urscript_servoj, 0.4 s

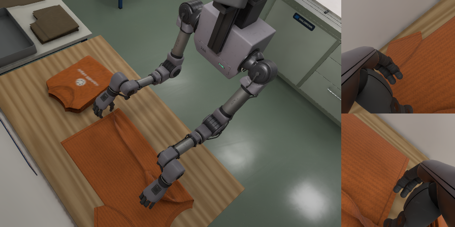R joints 7 -3 95 -3 -65 0, 526 -253 78, 0 0 -100, 100 0 0, 49, tips 15 15 124, 23 79 126, 5 79 125, -14 79 121, -35 78 109. L joints 24 -2 74 -2 -61 0, 625 253 94, 0 0 -100, -100 1 0, 49, tips 15 -15 124, 23 -79 125, 5 -78 125, -14 -79 121, -35 -80 110. Torso joints 554. Base. Camera 928 443 1362, -45 -31 -84, -74 65 16
servoj([0.1255, -0.0521, 1.6530, -0.0546, -1.1374, -0.0025]) # right
rq_move(125) # right
set_thumb([0.015, 0.015, 0.124]) # right
set_index([0.023, 0.079, 0.126]) # right
set_middle([0.005, 0.079, 0.125]) # right
set_ring([-0.014, 0.079, 0.121]) # right
set_little([-0.035, 0.078, 0.109]) # right
servoj([0.4213, -0.0381, 1.2892, -0.0405, -1.0615, 0.0051]) # left
rq_move(126) # left
set_thumb([0.015, -0.015, 0.124]) # left
set_index([0.023, -0.079, 0.125]) # left
set_middle([0.005, -0.078, 0.125]) # left
set_ring([-0.014, -0.079, 0.121]) # left
set_little([-0.035, -0.080, 0.110]) # left
set_torso([0.554])
set_base([0.000, 0.000, 0.0000])

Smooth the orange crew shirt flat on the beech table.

servoj([0.0612, -0.0571, 1.7137, -0.0542, -1.1239, -0.0058]) # right
rq_move(204) # right
set_thumb([0.015, 0.031, 0.124]) # right
set_index([0.022, 0.062, 0.126]) # right
set_middle([0.005, 0.062, 0.125]) # right
set_ring([-0.012, 0.063, 0.121]) # right
set_little([-0.032, 0.066, 0.109]) # right
servoj([0.3208, -0.0418, 1.4106, -0.0434, -1.0699, 0.0004]) # left
rq_move(205) # left
set_thumb([0.015, -0.031, 0.124]) # left
set_index([0.022, -0.062, 0.125]) # left
set_middle([0.005, -0.062, 0.125]) # left
set_ring([-0.012, -0.063, 0.122]) # left
set_little([-0.032, -0.066, 0.110]) # left
